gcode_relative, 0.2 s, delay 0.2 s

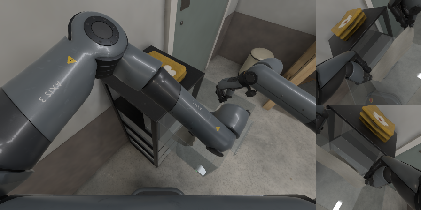R 531 -302 865, -11 -13 -98, 65 74 -18, 0, tips 13 43 124, 24 48 124, 6 52 126, -13 48 121. L 375 -168 861, -15 -10 -98, -83 -53 18, 0, tips 14 -40 124, 24 -48 124, 6 -49 126, -13 -48 121. Base. Head 0 55. Camera 122 0 1403, 57 0 -82, 0 -100 0

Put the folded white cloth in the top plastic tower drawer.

T1 G91 G1 X-6.4 Y-7.8 Z-10.8 A-0.7 B0.5 C0.2 S0.5
T2 G91 G1 X-6.6 Y-7.7 Z-11.0 A-0.4 B0.6 C0.0 S0.0
